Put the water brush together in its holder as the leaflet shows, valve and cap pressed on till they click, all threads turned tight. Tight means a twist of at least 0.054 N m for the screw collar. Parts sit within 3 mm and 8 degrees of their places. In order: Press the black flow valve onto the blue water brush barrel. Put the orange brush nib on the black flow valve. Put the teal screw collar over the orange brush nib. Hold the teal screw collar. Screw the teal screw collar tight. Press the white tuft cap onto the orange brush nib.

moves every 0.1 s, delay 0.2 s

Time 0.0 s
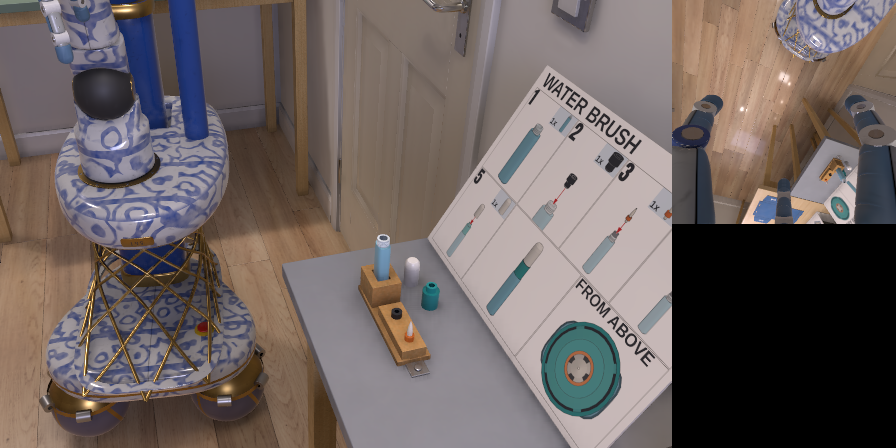C535 R410576463500600500599500515142t500418647i571541647m429541647e398553533

hold
B502502500
B509506500
B518513500
B526519500
B532524500
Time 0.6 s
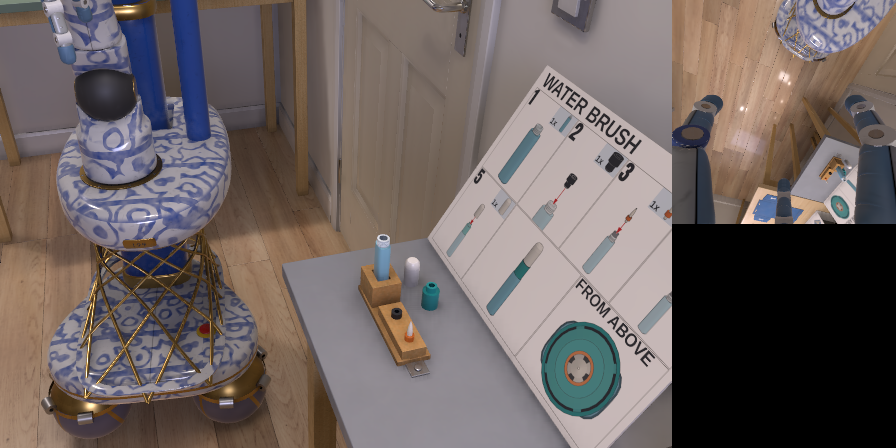C535 R412576461500600499599500515142t500418647i571541647m429541647e400553531

B538528500
B543532500
B545534500
B546534499
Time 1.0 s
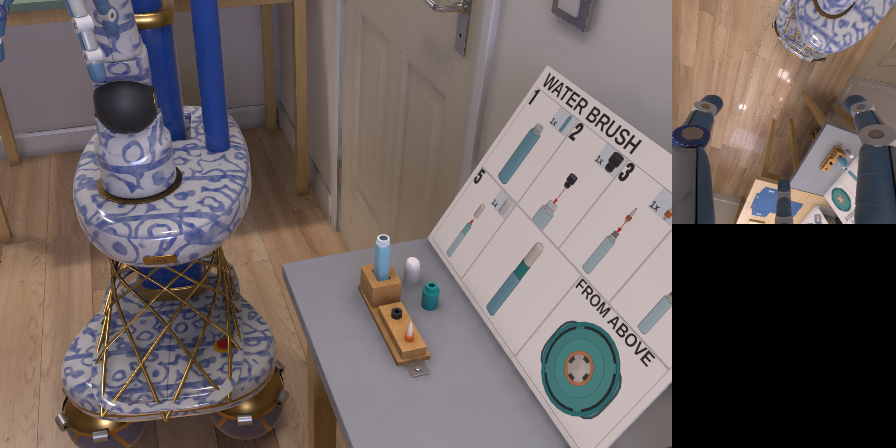C535 R425576447500600500599500515142t500418647i571541647m429541647e412553520

B545533499
B543532500
B538529500
B532524500
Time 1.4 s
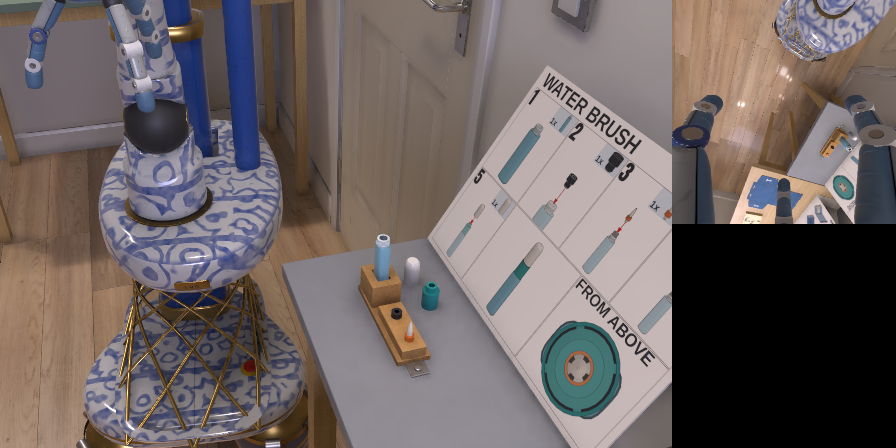C535 R442576430500600500599500515142t500418647i571541647m429541647e429553502

B525518500
B517512500
B508506500
hold
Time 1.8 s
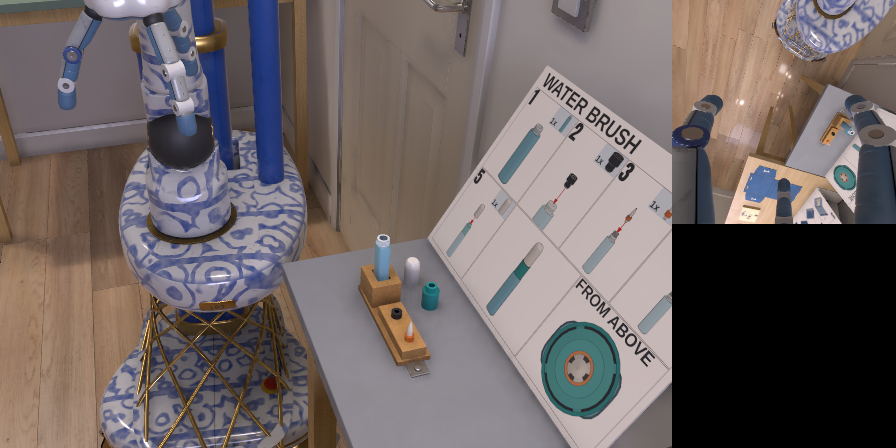C535 R453576418500600500599500515142t500418647i571541647m429541647e441553490

hold
hold
hold
hold
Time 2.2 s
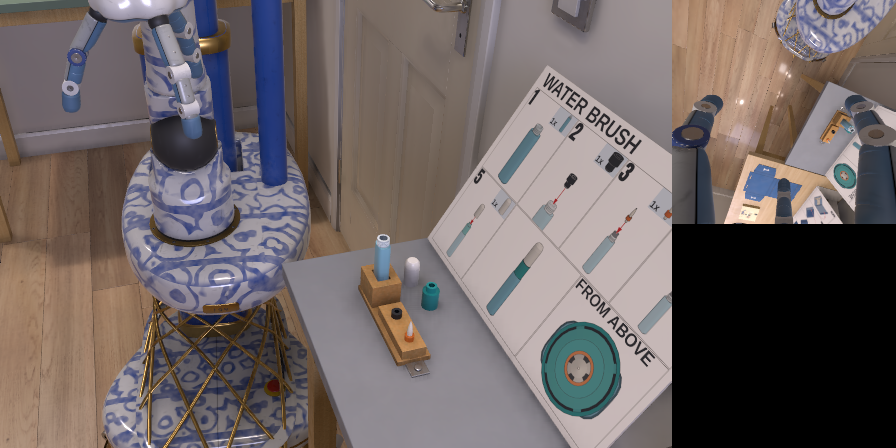C535 R454576418500600500599500515142t500418647i571541647m429541647e443553488

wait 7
R506505500500498500500t500502500i499499500m501499500
R515512499500496500500t500507500i494497500m506497500
R525521499500492500500t500512500i490494500m510494500
R533529499500488500500t500511500i490495500m510495500
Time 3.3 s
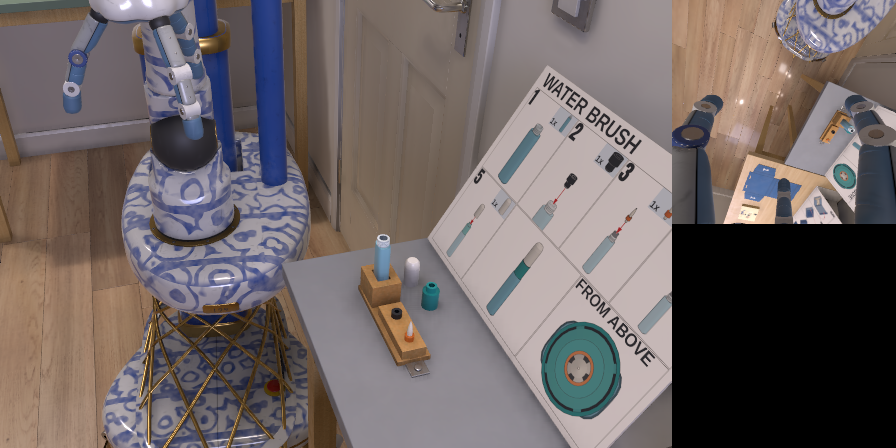C535 R455577418500600500599500516142t500419647i570541647m430541647e443553488

R539533498500483500500t500509500i491495500m509495500
R541535498500478500500t500506500i491495500m509495500
R541536498499474499500t500505500i491494500m509494500
R541536499499470499500t500505500i491495500m509495500
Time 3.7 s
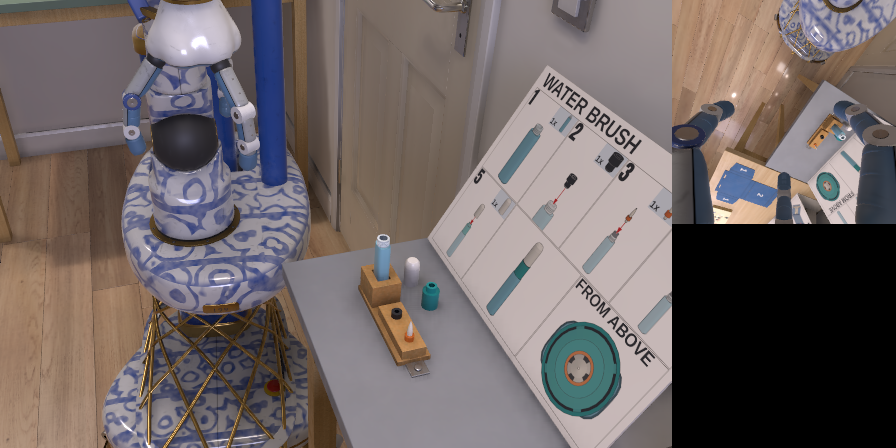C535 R469589417500600500594500534120t500432647i559534647m441534647e445553490

R541536498500467499500t500506500i491495500m509495500
R541536497500465500500t500507500i491495500m509495500
R541536498500466499500t500508500i491494500m509494500
R541536498500468499500t500508499i490494496m510494496
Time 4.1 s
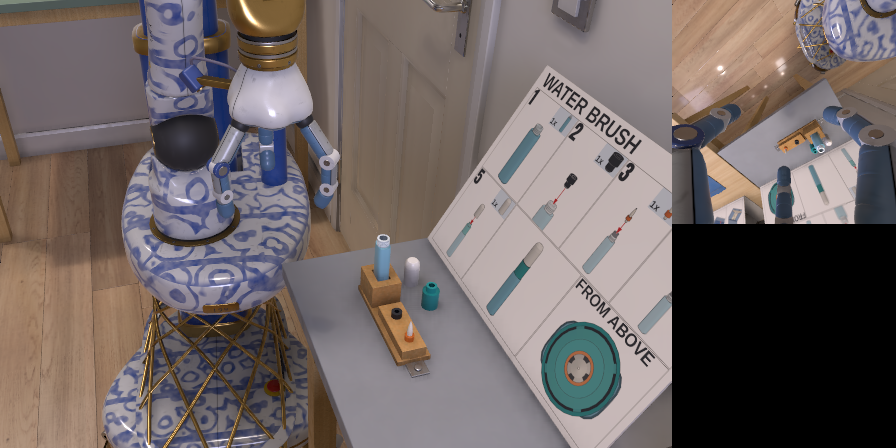C535 R487605417500600500571500570099t500439647i548528647m452528647e448554487

R541536497499471499500t500508500i490494492m510494492
R541537498499475499500t500508500i490494489m510494489
R539536498500480499500t500510497i490494489m510494489
R536534498500484499500t500512492i490495493m510495493
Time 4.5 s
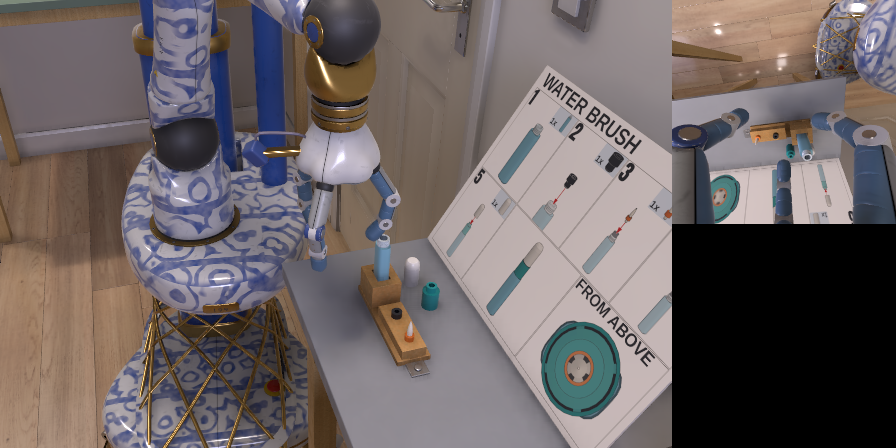C535 R505621416499600500530500595073t500449647i536520643m464520643e454557479

R528528498499489499500t500512489i491495497m509495497
R518520499499494499500t500512489
R509511499499497499500t500510493i495497499m505497499
R503505499t500507497i495497500m505497500
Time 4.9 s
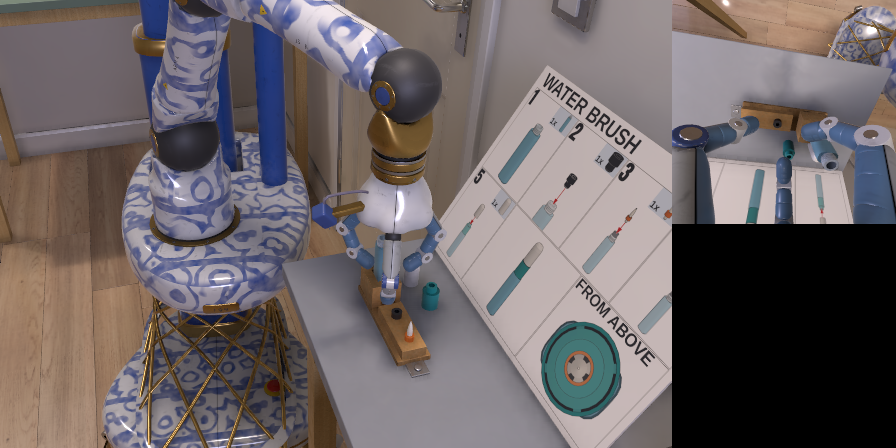C535 R520635415499600501506500600045t500463639i524514633m476514633e462562471

Rt500505499
R499500500500500500500t500505500m503498500
Rt500505500
Rt500502500i499499499
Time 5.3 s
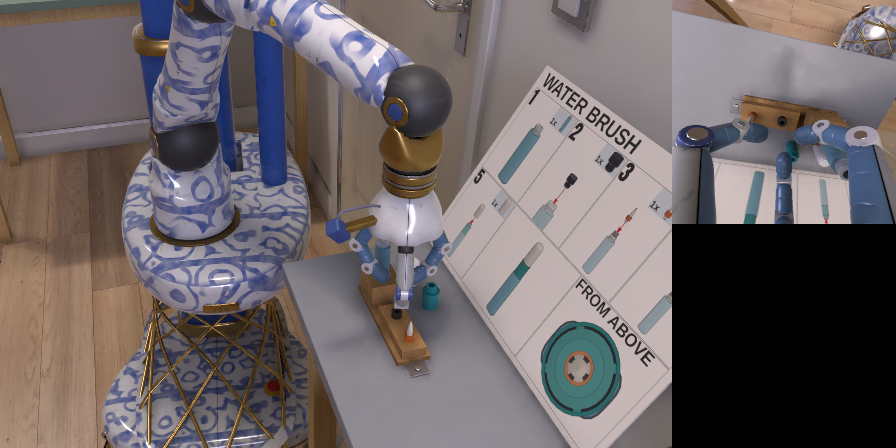C535 R522638415500600500503500600029t500473633i518510633m482510633e463563470

R500501499t500504498i494496496m506497496
R500507498t500501499i499499499m501500499
R500514498t500505498i494497497m506497497
R500518498t500502501i503502502m497501502
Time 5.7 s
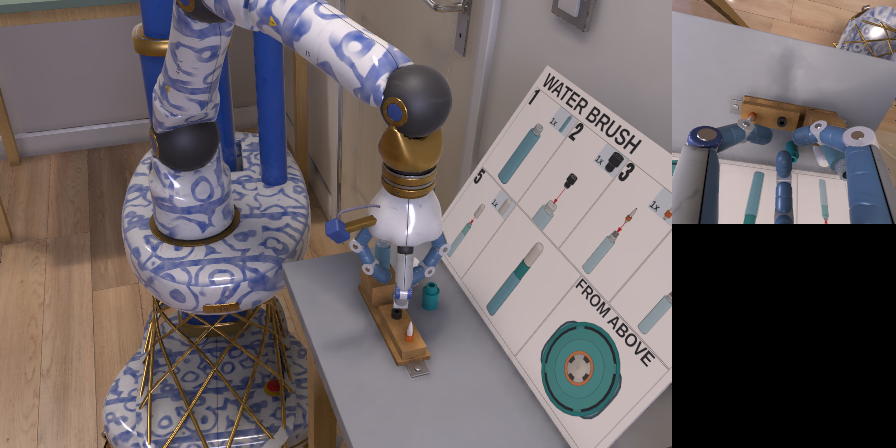C535 R522638415500600500503500600022t500478632i516509632m484509632e463563470

R500518499
R500516500m496502502
R500513501
R500508500
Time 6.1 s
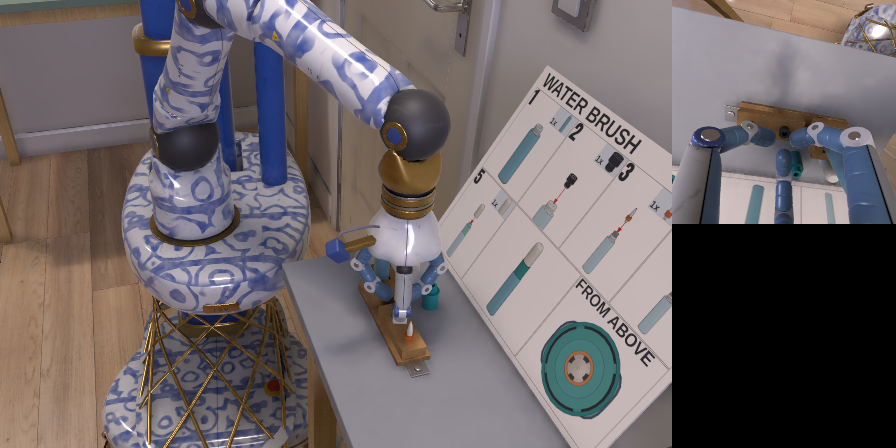C535 R522646414500600500503500600019t500481632i515508632m485508632e464564468

R500504500
R500502500
hold
hold
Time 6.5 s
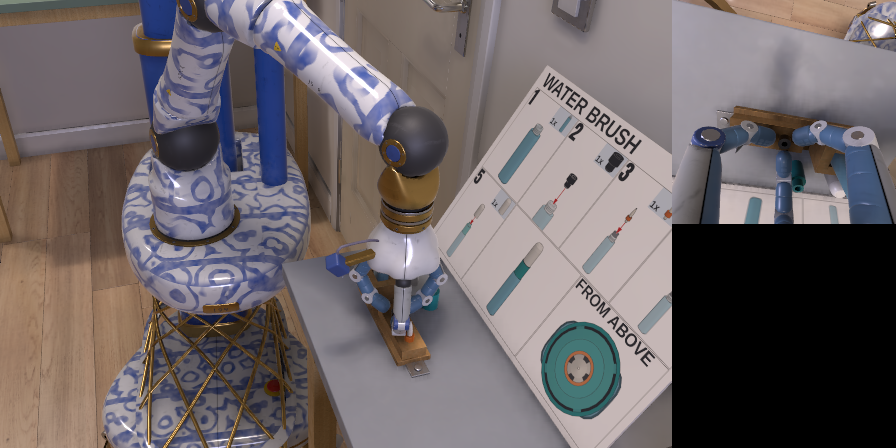C535 R522650414500600500503500600022t500481633i516509633m484509633e464565467

hold
Rt500506500i496498500m504498500
hold
Ri495497500m504498500
Rt500504500i495497500m504498500
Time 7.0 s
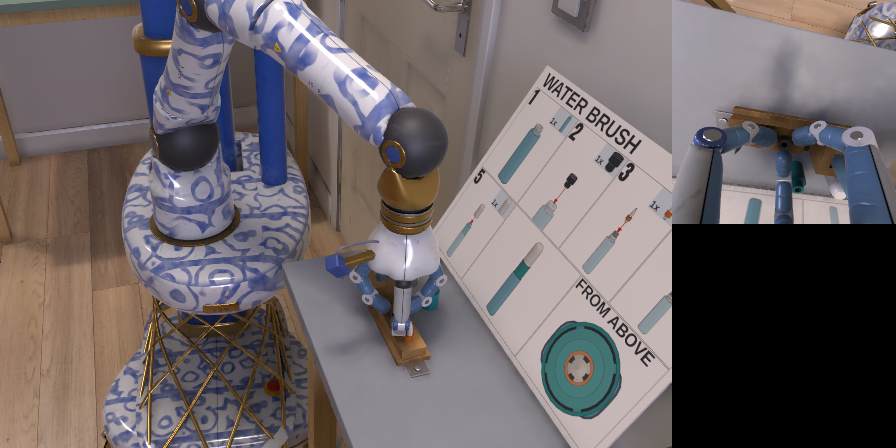C535 R522650414500600500503500600018t500484633i515509633m485509633e464565467

Rt500504500i495497500m504498500
Rt500502498i496498497m504498497
Rt500509492i486492488m513492488
Rt500515486i479488478m521488479
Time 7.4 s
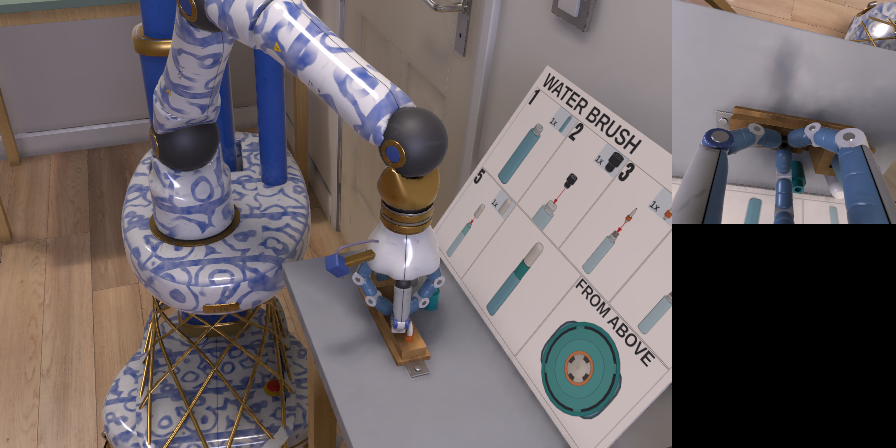C535 R522650414500600500503500600010t500488633i512507634m488507634e464565467

R500495500t500517486i477487477m523487478
R500488500t500516487
R499477501t500515489i479487480m521488481
R499466502t500511492i483490485m517490486
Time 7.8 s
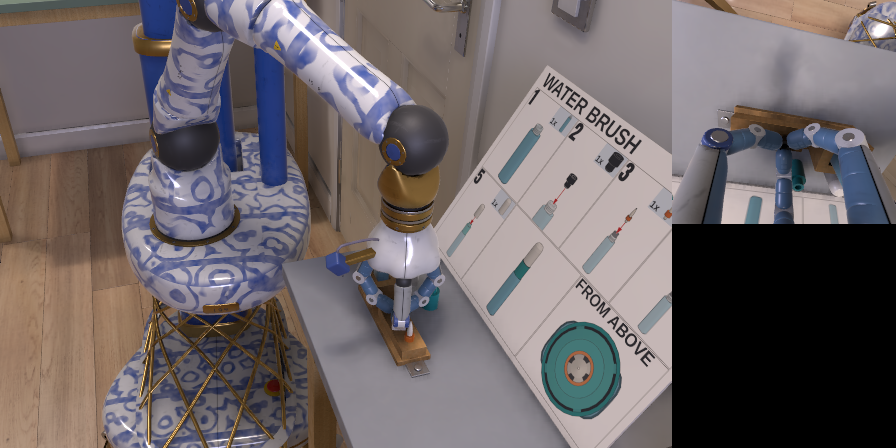C535 R522648414500600500503500600008t500489631i511506632m489506632e464565467

R498457506m517491486
R497454511t500513491i481489483m519490484
R494460518t500515489i479488480m521488481
R492472526t500516487i477487477m523487478
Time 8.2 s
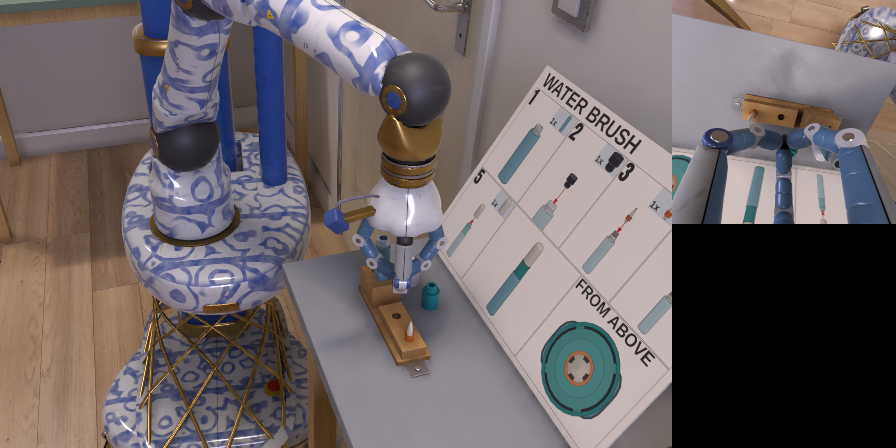C535 R522633416500600500503500600008t500489631i511506632m489506632e462562470

R492486527
R493500521
R496507512t500515488i479487479m521488480
R498506506t500511492i483490485m517491486
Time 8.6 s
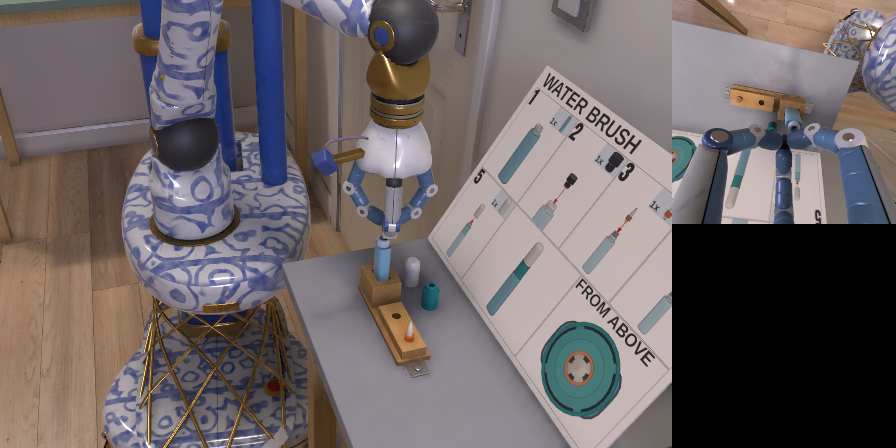C535 R518623426500600499503501600008t500489631i511506632m489506632e458557479

R500503501
hold
R500500500
hold
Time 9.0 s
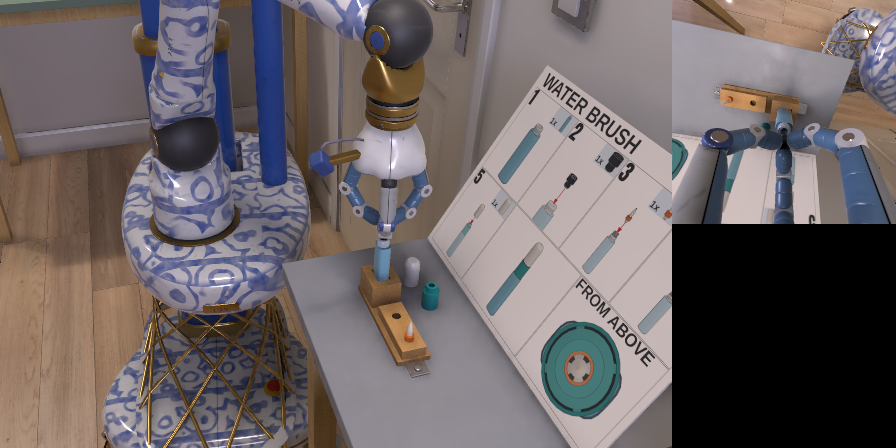C535 R518625429500600500503500600008t500489631i511506632m489506632e456556482

hold
R500503500
R500506500
R500507500
R500506500
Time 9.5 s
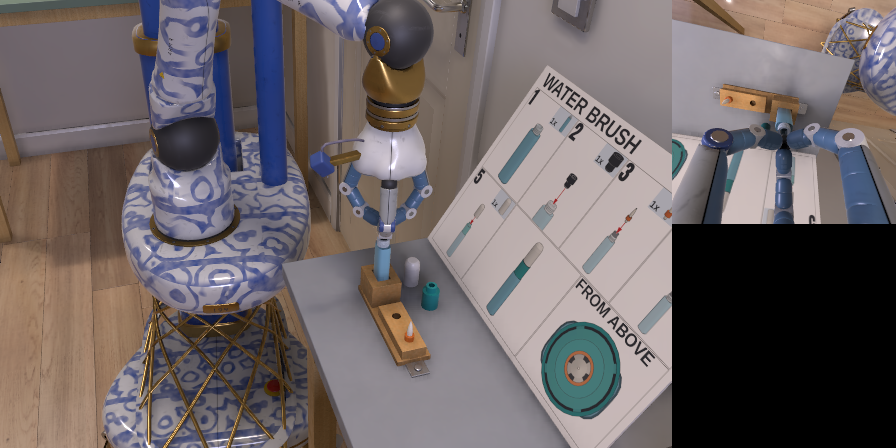C535 R518626429500600500503500600008t500489631i511506632m489506632e457556482

R500506500
R500506500
hold
hold
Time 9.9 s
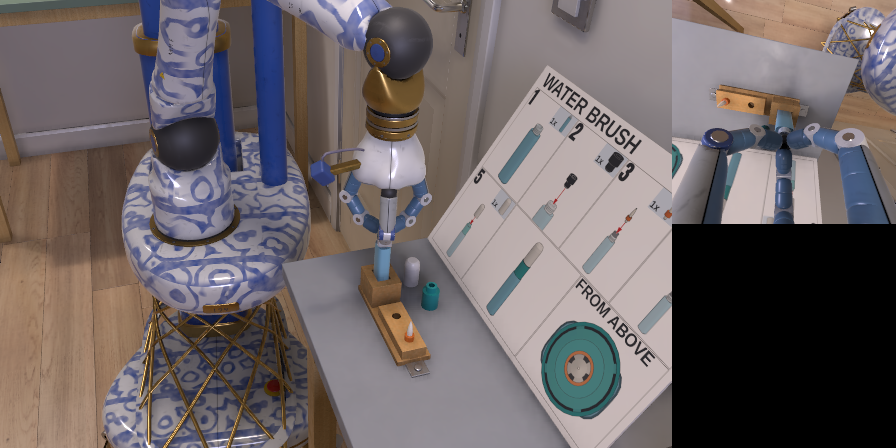C535 R518629429500600500503500600008t500489631i511506632m489506632e457557481

R500500500
hold
R500501500
R500504500
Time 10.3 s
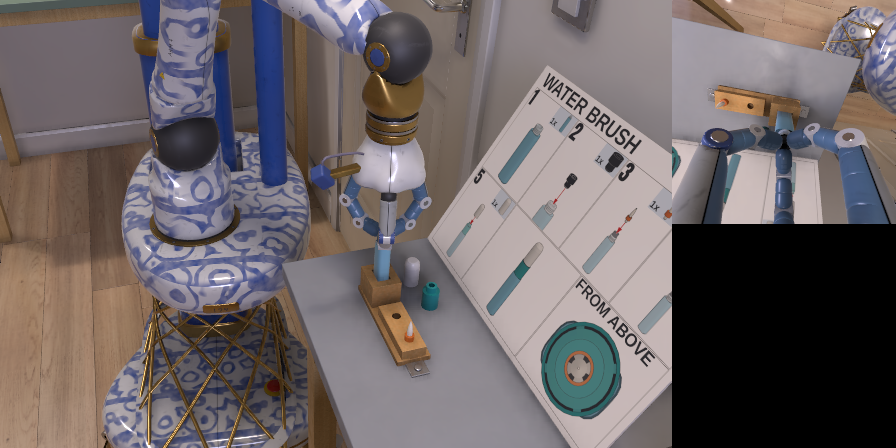C535 R518629429500600500503500600008t500489631i511506632m489506632e457557481

R499507500i482489484m518491485
R499510500t500513490i480488481m520489482
R500512500t500515489i478487478m522488480
R500511499t500517487i477487478m522487479
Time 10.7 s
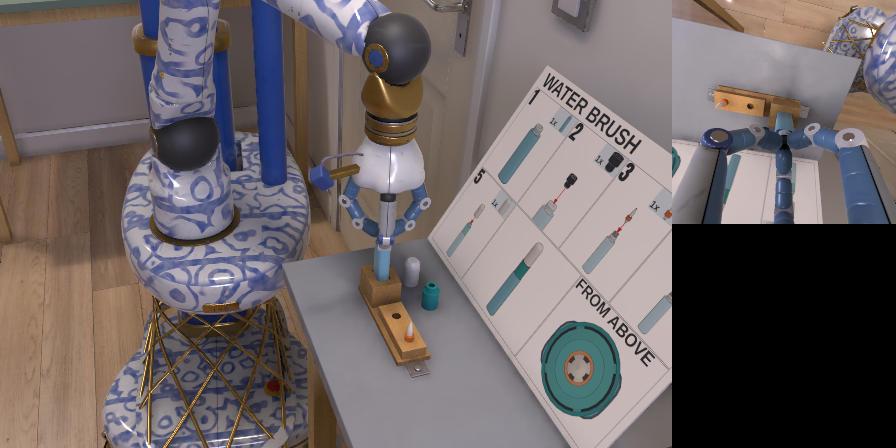C535 R518630429500600500503500600008t500489631i511506632m489506631e457556481

R500509499i477487479
R500505499
R500501500
R500501500
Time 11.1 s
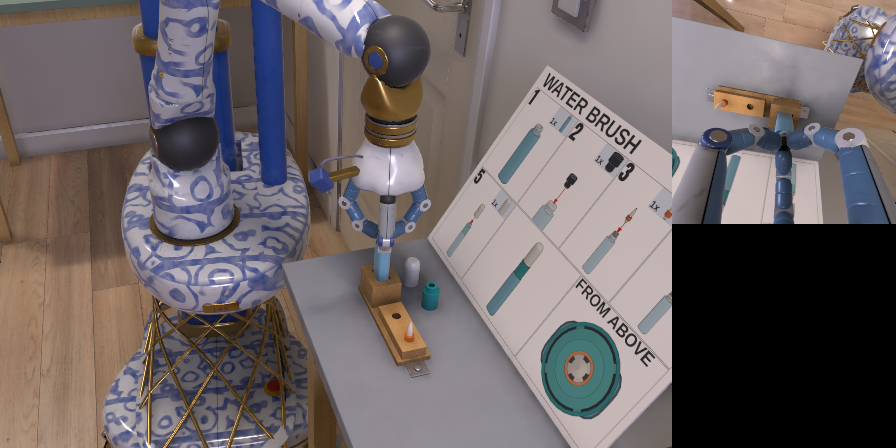C535 R518630429500600500503500600009t500488631i511506631m489506631e457556481

R500501500
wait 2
Rt500509494i487493490m513493491
Rt500500499i499500500m501500500
Rt500499500i501500500m499500500
Rt500498500i501501500m499501500
Rt500498500i502501500m498501500
Rt500497500i503501500m498501500
Rt500496500i504502500m497502500
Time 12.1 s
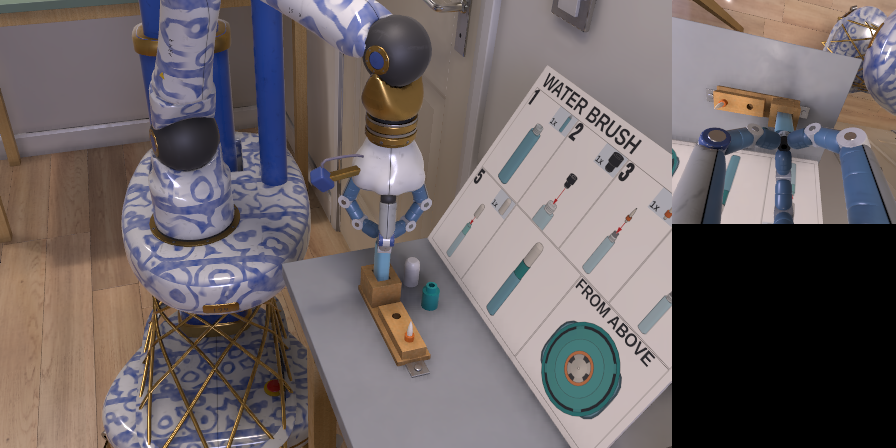C535 R518630429500600500503500600011t500487631i512506631m488506631e457557481

hold
Rt500498501i502502501m498501501
Rt500499501m499501501
R500499500t500499501
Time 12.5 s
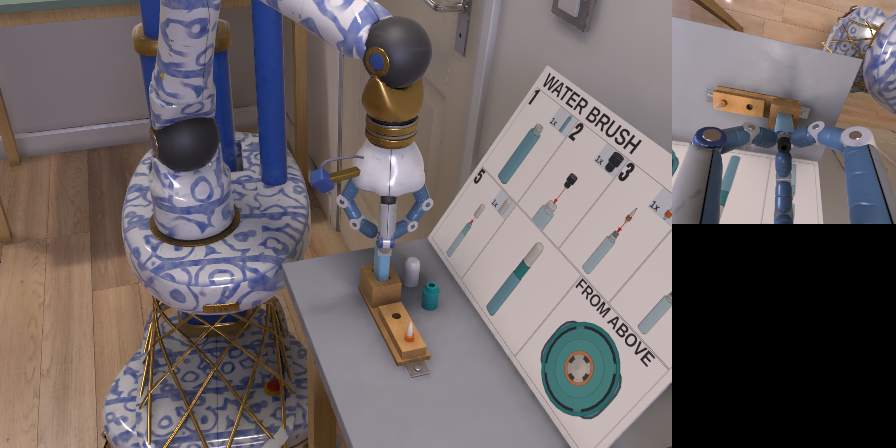C535 R518631429500600500503500600019t500482631i516508632m485508631e457557481

hold
R500495499
R500488497
R503485491
R506486481
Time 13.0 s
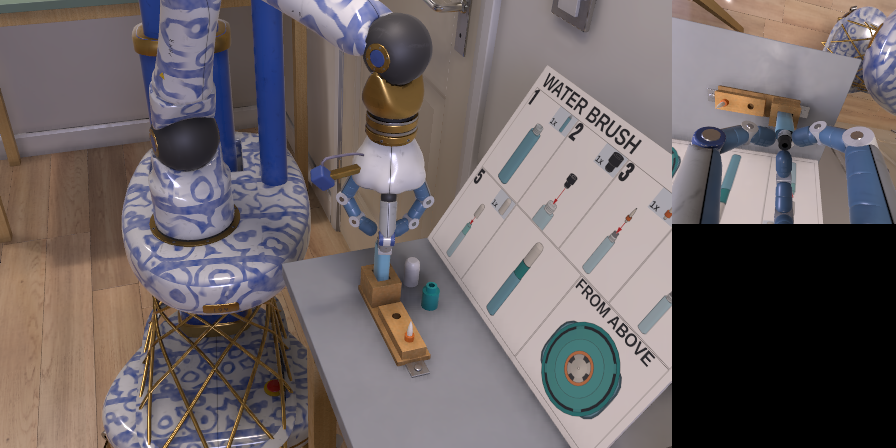C535 R518629428500600500503500600021t500481632i516509632m484509632e457557481

R509496470
R511509463
R512520461
R510527464
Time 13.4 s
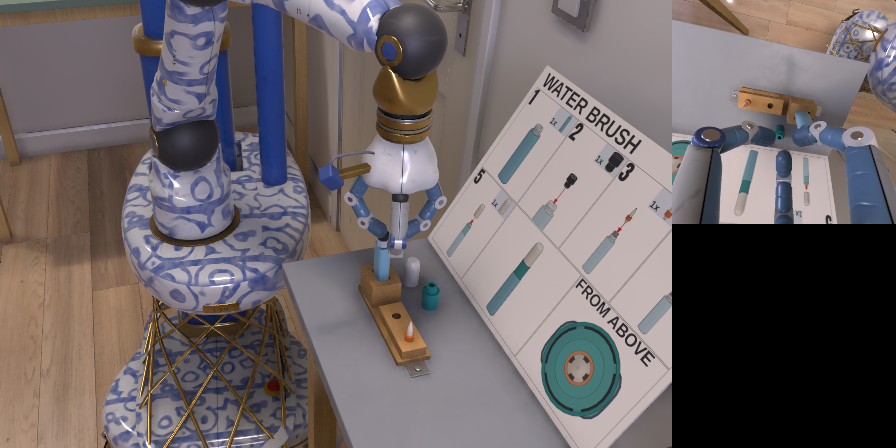C535 R521625419500600500503500600021t500481632i516509632m484509632e460560475

R508528474
R505524484
R502516493
R501508498
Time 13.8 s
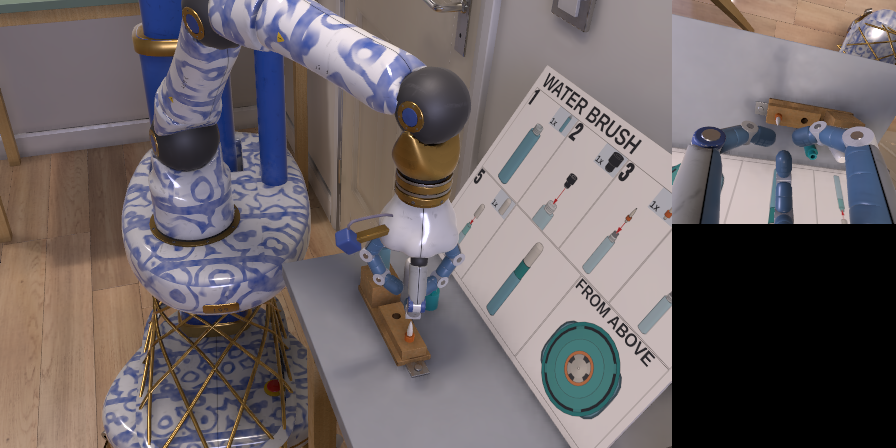C535 R525636405500600501503499600021t500481632i516509632m484509632e467568462

R500503500
R500501500
hold
hold
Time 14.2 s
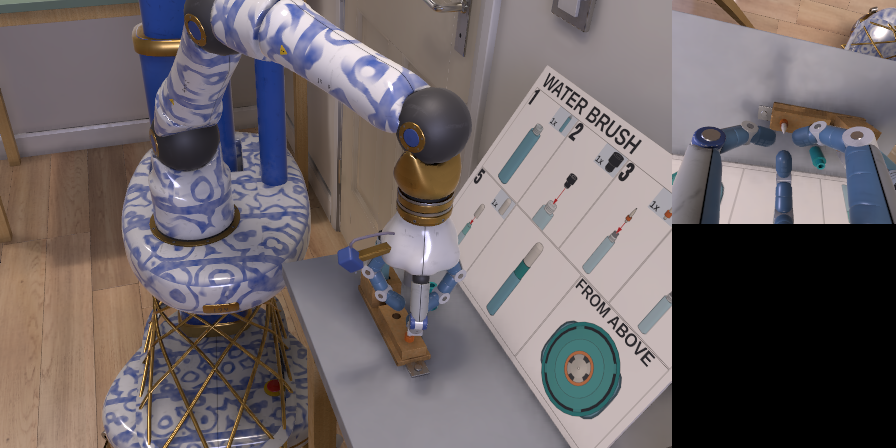C535 R525640404500600500503500600021t500481632i516509632m484509632e467570461

R500506500
R499513500e503500501
R500516500
R500516501
R499514500
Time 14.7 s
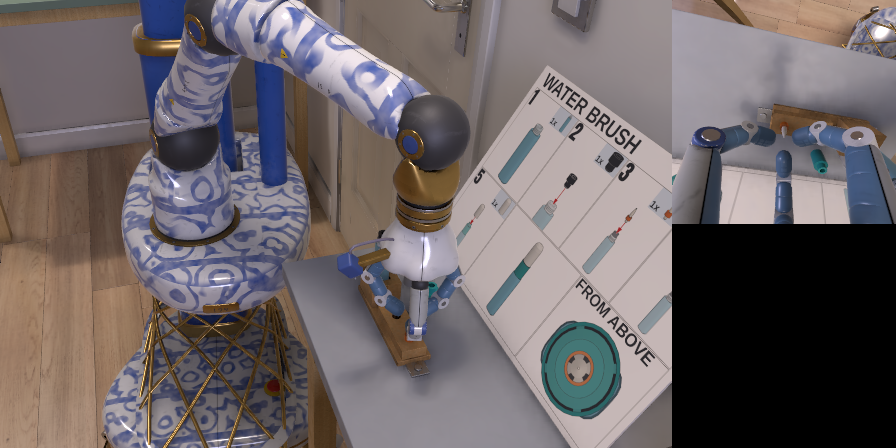C535 R525642404500600500503500600021t500481632i516509632m484509632e468570461

R499511500
R500507500
R500505500
hold
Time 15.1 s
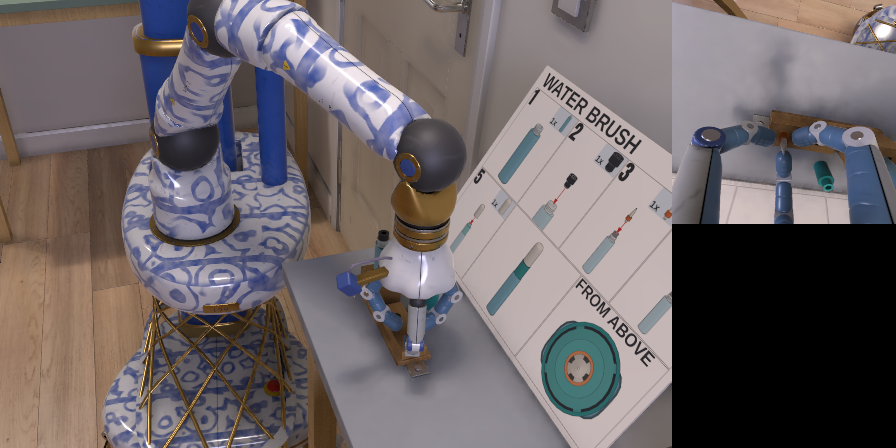C535 R525648404500600500503500600021t500481632i516509632m484509632e468570460

hold
hold
Rt500505500i496498500m504498500
hold
Rt500505500i496497500m504498500
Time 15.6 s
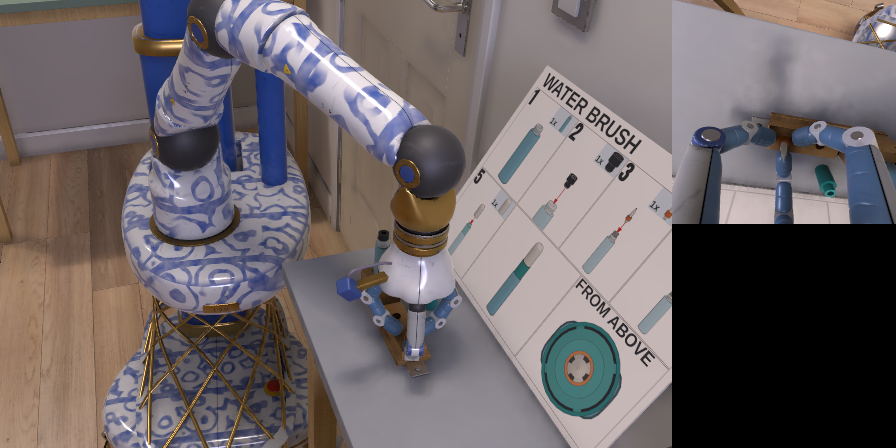C535 R525650404500600500503500600021t500481632i516509632m484509632e469570460

Rt500504500i496497500m504498500
Rt500504500i496497500m504498500
Rt500504500i496498500m504498500
Rt500500499i498499498m502499498
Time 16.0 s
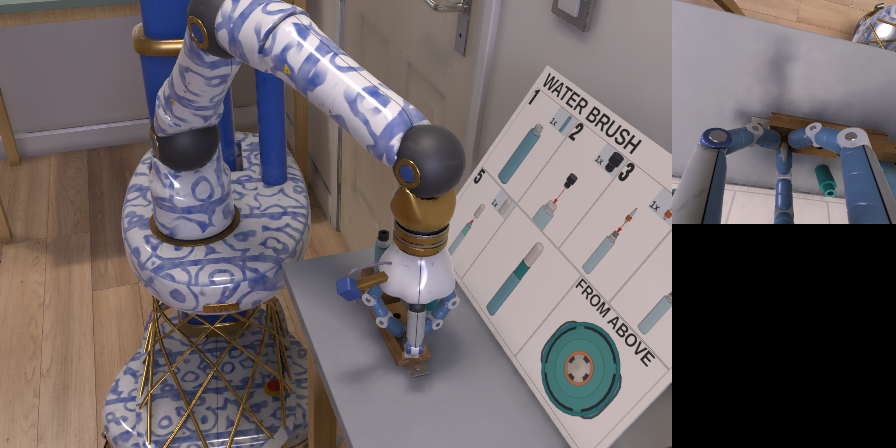C535 R525650404500600500503500600010t500487632i512507633m488507632e468570460

Rt500503497i495497495m505497495
Rt500505495i492495493m508495493
Rt500506496
R500495500
